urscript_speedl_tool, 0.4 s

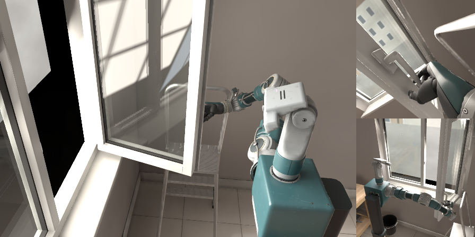R 134 824 1269, -57 28 -78, -82 -9 57, 12, tips 15 23 124, 17 58 122, 6 43 74, -10 40 66, -22 39 60. Camera 2041, 2 55 84, 100 -4 0

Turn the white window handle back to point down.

speedl(in_tool([-0.096, 0.015, -0.004, -0.14, -0.05, 0.12]), a=5)
rq_move(112)
set_thumb([0.000, -0.052, 0.001])
set_index([-0.010, 0.110, 0.021])
set_middle([0.000, 0.000, 0.000])
set_ring([0.000, 0.000, 0.000])
set_little([0.000, 0.000, 0.000])
